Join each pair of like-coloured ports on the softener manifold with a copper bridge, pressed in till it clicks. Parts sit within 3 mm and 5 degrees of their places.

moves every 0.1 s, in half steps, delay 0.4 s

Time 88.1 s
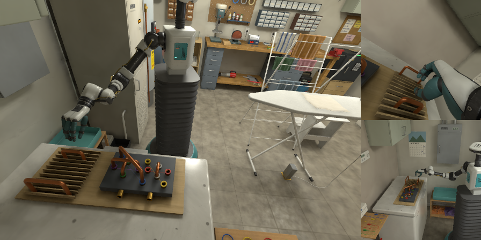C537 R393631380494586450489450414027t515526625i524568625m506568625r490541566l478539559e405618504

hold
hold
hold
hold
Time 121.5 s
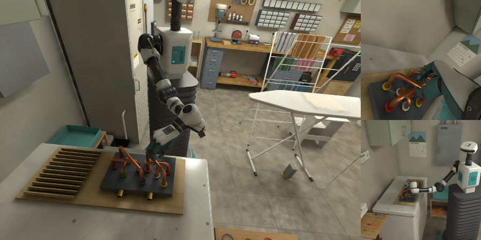C537 R486634361470593477425462445019t515530624i523564625m506564625r490540566l479539559e491619459

R497506500t500505500m500496500
R497508500t500505500i500496500m500495500
R500508500t500504500i500496500
R502508501t500504500i500496500m500495500
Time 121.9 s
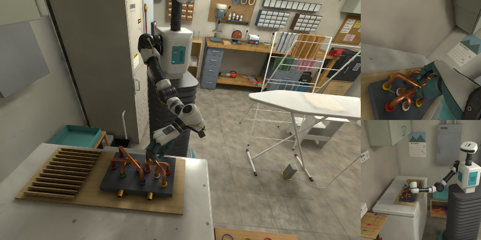C537 R486635361470593478425462445016t515532624i524562625m506563625r490540566l479539559e491619459

R500508503500500500500t500505500i500496500m500495500
R500510503t500503500i500501500m501500500
R500514503t500507497i499498499m500497498r500500499l500500499
R500520503
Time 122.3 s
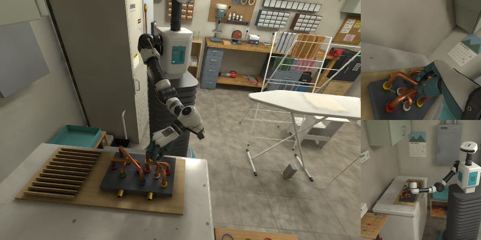C537 R486637361470593478425462445005t515537624i524557625m506557625r490540566l479539559e491619459

R500522503t500505498i499496499m499494498r500500498
R500526503t500504499l500501499
R500530503
R500534503t501505498m500495498
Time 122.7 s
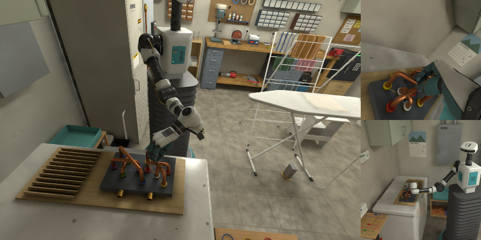C537 R486637361470592477425462445003t515540624i523557625m506559626r490540565l479539559e491619459

R500536503
R500542503
R500546503
R500550503
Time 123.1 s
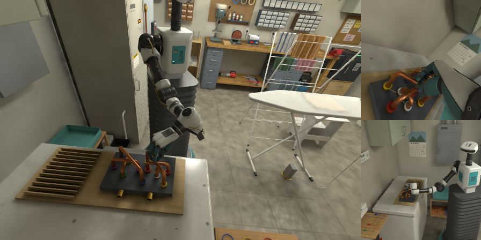C537 R486638361469592476426461446003t515540624i523557625m506559626r490540564l479540558e490619459

R501500496500500500500
hold
hold
R500506500503500500500i500498499
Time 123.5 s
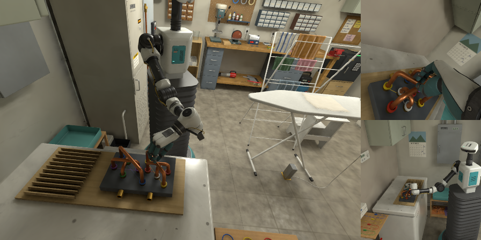C537 R486638361469591474426460447004t515541623i523559626m506560625r490540564l479540558e490619459

R502506501
hold
R500496500t501501500i500500499m500499499
R500474500t501489502i501510502m500509501r500500501
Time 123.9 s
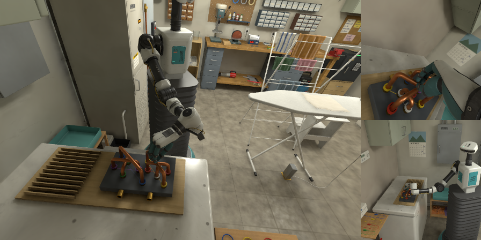C537 R486637360469591474426460447000t514541623i523556625m506557625r490540564l479540558e491619459

R494446505t501475502i502523501m500522501r500500502l500500501
R483422517499500502500t500470501i500527501m500526501
R464420536497500505500l500500501
R444436554496500509500m500509499
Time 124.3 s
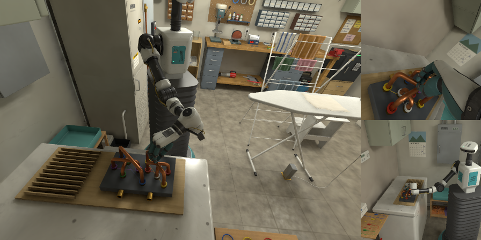C537 R486637360469592475426460446001t514540623i523556624m506557624r490540564l479540558e491619459

R430452563495502511500l501499501
R428460564496502512500
R438466556496502509500
R453472545497502508500
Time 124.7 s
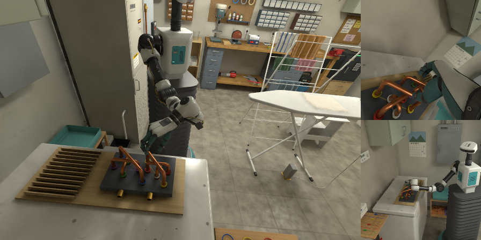C537 R479623365467590474427457447058t515511625i524583626m506583626r490540566l478540559e490622461

R471482531
R487488515
R497494505500500503500
hold
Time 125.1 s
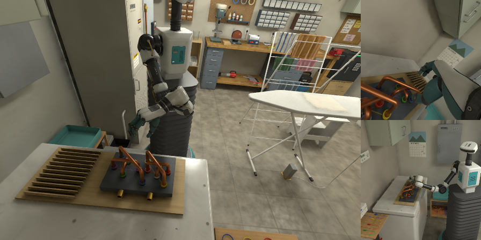C537 R466616376461588472429452449060t514509624i523584626m506584625r490540566l479539560e485629467

hold
hold
hold
hold
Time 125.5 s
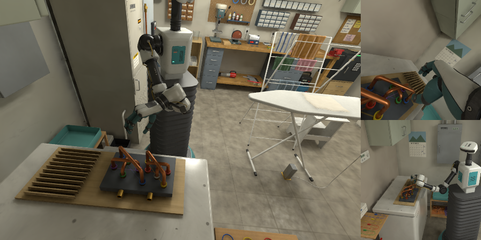C537 R464615377459587472430451449060t514509624i523584626m506585625r490540566l479539560e484630468

hold
hold
hold
hold
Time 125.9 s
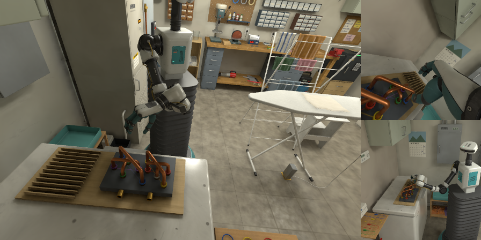C537 R464615377459587472430450449060t515509624i523584626m506585625r490540566l479539560e484630468

hold
hold
hold
hold
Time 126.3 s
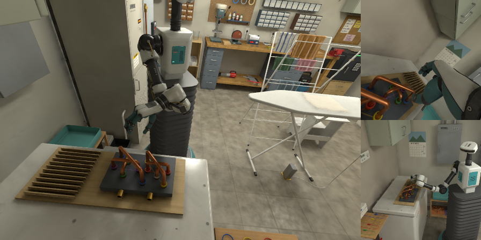C537 R464615377459587472430450449060t515509624i523584626m506585625r490540566l479539560e484630468

done
